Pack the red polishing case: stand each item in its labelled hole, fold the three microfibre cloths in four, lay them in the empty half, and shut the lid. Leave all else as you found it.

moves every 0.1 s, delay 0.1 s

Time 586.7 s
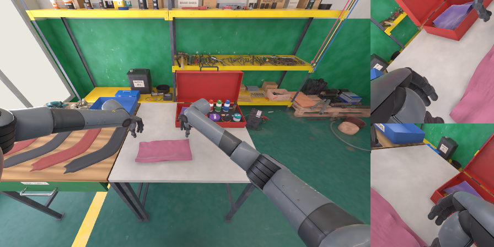C542 R495644390492598482460513591060t517509623i527585625m506585624r487540567e559595302 L429642386496599486471486405030t517477624i526430624m506430624r487460567e399549295 E500542

R490497491505486499500 L491491491504507498500
R490497491505485499500 L491490491503508498500
R490497491505486499500 L491490491503508498500
R490497491505486500500 L491490491503507498500
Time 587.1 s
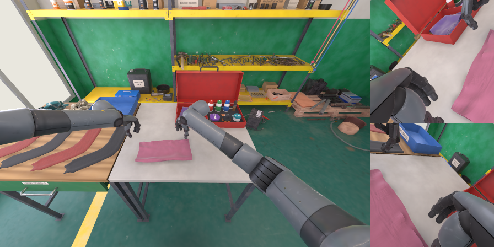C542 R491643387496599488444508582061t517508623i527585625m506586624r487540567e561597301 L425638383497600492461491408030t517477624i526430624m506430624r487460567e393547289 E500542

R490497491505485500500 L490491490503507498500
R490497491505486499500 L490490490503508498500
R490497492504486499500 L490490490503508498500
R490498492504485499500 L490491489503507498500
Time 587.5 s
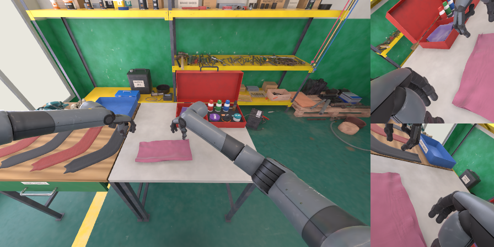C542 R487642383499600495427503568061t517508623i527585625m506586624r487540567e562597301 L421634379499600497451497413030t517477624i526430624m506430624r487460567e388546282 E500542

R490498491505485500500 L490491487502508499500
R490500491503486500500 L489491486501508499500
R489502491502485500500 L489492484501508499500
R487503492501485500500 L488493483501509500500
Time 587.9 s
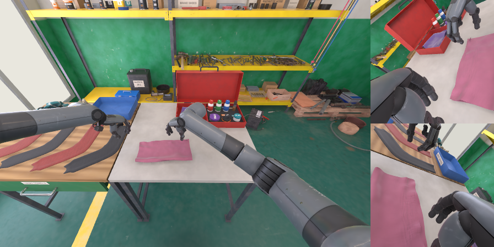C542 R481642379499600500411499547061t517508623i527585625m506586624r487540567e562597301 L415630372500600501439501421030t517477624i526430624m506430624r487460567e383545275 E500542

R487505492500485500500 L487494482500509500500
R487506493500485501500 L487494482499508500500
R487506492500485501500 L488494482499508500500
R488505492500485500500 L488493482500509500500
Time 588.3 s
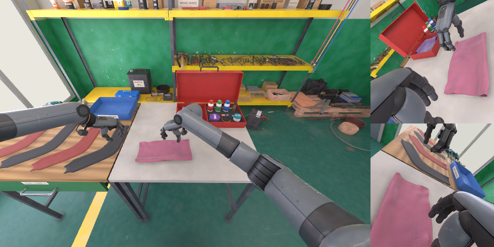C542 R476644375499600500404499528061t517508623i527585625m506586624r487540567e558595303 L411628365500600500430500428030t517477624i526430624m506430624r487460567e380544268 E500542

R488505492500485500500 L488493481500509500500
R487505492500484501500 L487494481499508499500
R487505492500485501500 L488494482499508499500
R489505493500487500500 L489494484499508500500
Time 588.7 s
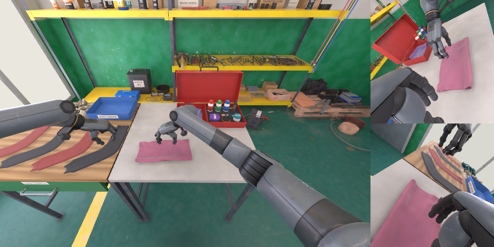C542 R470647371498600500400498502061t517508623i527585625m506586624r487540567e551592304 L405625355501600500421501439030t517477624i526430624m506430624r487460567e378542262 E500542

R490504494500488500500 L490495486499506500500
R493503496500492500500 L493496490500504500500
R496502498500495500500 L496498494500503500500
hold
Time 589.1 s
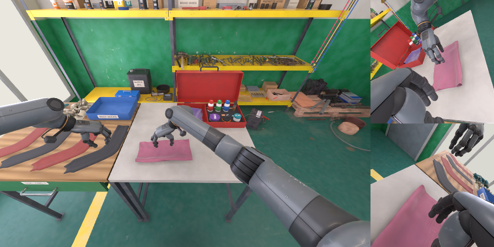C542 R467648370498600500401498490061t517508623i527585625m506586624r487540567e545589305 L402623351501600501417501444030t517477624i526430624m506430624r487460567e377541259 E500542

hold
L501500500
hold
R500500499
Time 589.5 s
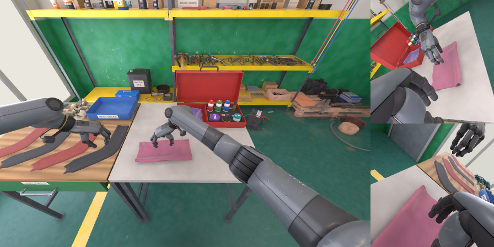C542 R468648370498600500401498490061t517508623i527585625m506586624r487540567e544589305 L402623351501600500417501444030t517477624i526430624m506430624r487460567e377541258 E500542

R500501499
R500504500
R499508500
R498510500
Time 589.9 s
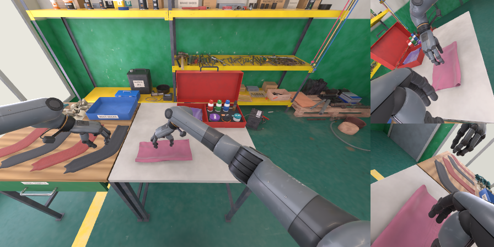C542 R467650370498600500400498490061t517508623i527585625m506586624r487540567e543589305 L402623351501600500417501444030t517477624i526430624m506430624r487460567e377541259 E500542

R498513500
R498514500
R499514499
R500512499
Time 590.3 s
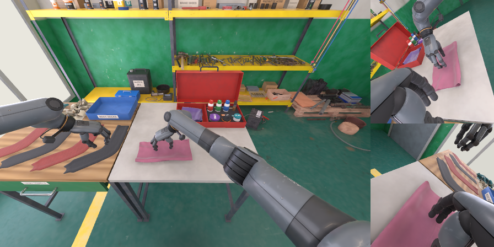C542 R467656370498600500401498490061t517508623i527585625m506586624r487540567e540589304 L402623351501600500417501444030t517477624i526430624m506430624r487460567e377541258 E500542

R500509500
R500505500
hold
hold
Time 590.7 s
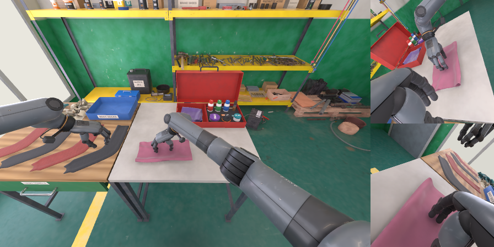C542 R467659370498600500401498490062t517507623i527585625m506586624r487540567e538589304 L402623351501600500417501444030t517477624i526430624m506430624r487460567e377541259 E500542

hold
R500501500
hold
R500502500
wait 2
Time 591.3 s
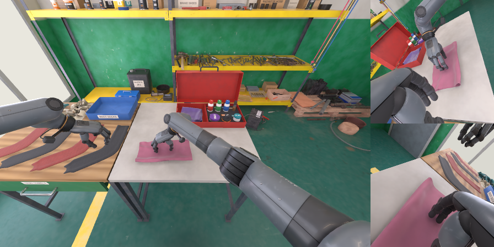C542 R466659370498600500400498490062t517507623i527585625m506586624r487540567e537588304 L402623351501600500417501444030t517477624i526430624m506430624r487460567e377541259 E500542

Rt500505500i500497500m500497500
Rt500507500i500495500m500495500
Rm500495500
R500502500i500495500m500495500
Rt500505500m500495500
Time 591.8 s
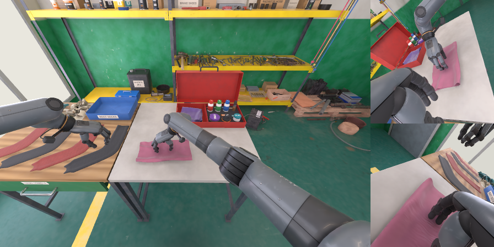C542 R467659370499600500400499490055t517510623i527581625m506582625r487540567e537588304 L402623351501600500417501444030t517477624i526430624m506430624r487460567e377541259 E500542

Rt500505500i500497500
Rt500505500m500498500
Rt501507500i500497500m500497500
Rt501520498i499490499m500491498r500500497
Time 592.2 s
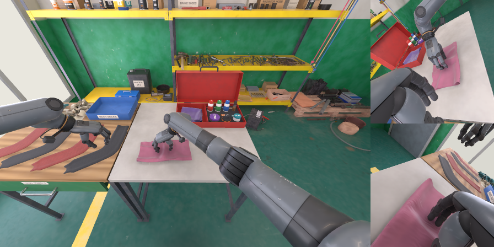C542 R467659370499600500400499490049t517512623i526578625m506577625r487540567e537588304 L402623351501600500417501444030t517477624i526430624m506430624r487460567e377541259 E500542

Rt502530494i499485497m500486496
Rt502523496i499489498m500489497r500500497
Rt501508499i500494500m500494500r500500497
Rt500496502r500500497
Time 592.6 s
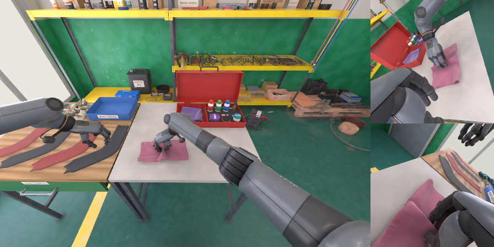C542 R466659370498600500400498490010t518537620i525564623m506564622r487540562e537588304 L402623351501600500417501444030t517477624i526430624m506430624r487460567e377541259 E500542

Rt499494503m500499502r500500497
Rt499495502r500500497
Rt499496501m500499501r500501498
Rt499496501i500499501
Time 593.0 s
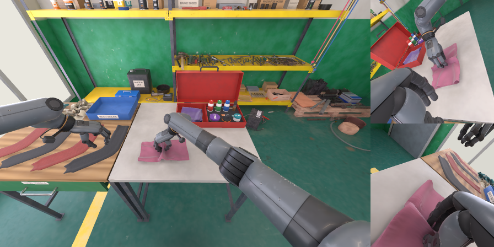C542 R466659370498600500401498490013t518533622i525563624m506563624r487541559e537588304 L402623351501600500417501444030t517477624i526430624m506430624r487460567e377541259 E500542

Rt499499500i500498500m500498500r500501501 L500500500
Rt501510498i499493499m500493498
Rt502522492i499487496m500487495
Rt503528487i499484494m500485493r500501499
Rt503523489i499486495m500487494r500501498
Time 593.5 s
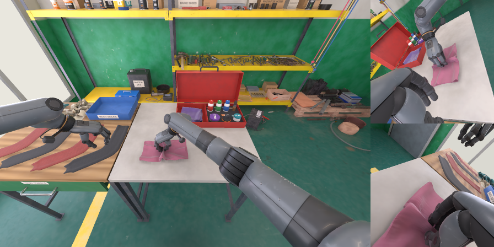C542 R466659370498600500400498490000t518541620i524557623m506556622r487542560e537588304 L402623351501600500417501444030t517477624i526430624m506430624r487460567e377541258 E500542

Rt503523489r500501497
Ri499485494m500487494
Rt503525488i499484494m500486494
hold
Ri499483493m500486493
